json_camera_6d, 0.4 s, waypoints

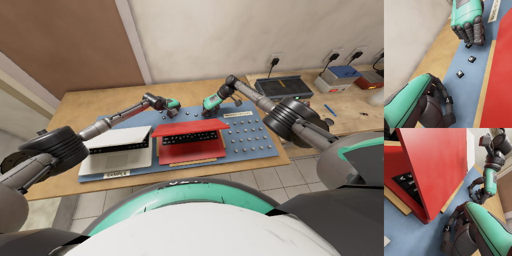R 100 -72 756, 0 52 85, -96 24 -15, 4, tips 18 33 106, 18 60 108, 7 43 71, -10 40 63, -21 39 57. L -99 -77 762, 0 53 85, -55 71 -45, 4, tips 18 -33 106, 18 -61 108, 7 -43 71, -10 -40 63, -21 -39 56. Base. Head -7 58. Camera 1465, 0 -53 -85
{"right": {"position": [0.100, -0.072, 0.756], "rotation": [0.281, 0.819, -0.500, -0.960, 0.240, -0.147], "gripper": 0.004, "thumb": [0.018, 0.033, 0.106], "index": [0.018, 0.060, 0.108], "middle": [0.007, 0.043, 0.071], "ring": [-0.010, 0.040, 0.063], "little": [-0.021, 0.039, 0.057]}, "left": {"position": [-0.099, -0.077, 0.762], "rotation": [0.838, 0.463, -0.289, -0.546, 0.708, -0.448], "gripper": 0.004, "thumb": [0.018, -0.033, 0.106], "index": [0.018, -0.061, 0.108], "middle": [0.007, -0.043, 0.071], "ring": [-0.010, -0.040, 0.063], "little": [-0.021, -0.039, 0.056]}, "base": [0.000, 0.000, 0.000], "head": [-0.114, 1.004]}

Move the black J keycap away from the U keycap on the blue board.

{"right": {"position": [0.102, -0.077, 0.747], "rotation": [0.248, 0.827, -0.505, -0.969, 0.211, -0.130], "gripper": 0.000, "thumb": [0.018, 0.036, 0.104], "index": [0.019, 0.054, 0.106], "middle": [0.007, 0.043, 0.066], "ring": [-0.010, 0.040, 0.059], "little": [-0.020, 0.040, 0.053]}, "left": {"position": [-0.103, -0.083, 0.752], "rotation": [0.847, 0.451, -0.281, -0.531, 0.715, -0.454], "gripper": 0.000, "thumb": [0.018, -0.036, 0.105], "index": [0.019, -0.057, 0.106], "middle": [0.007, -0.043, 0.067], "ring": [-0.010, -0.040, 0.059], "little": [-0.021, -0.040, 0.054]}, "base": [0.000, 0.000, 0.000], "head": [-0.113, 1.003]}
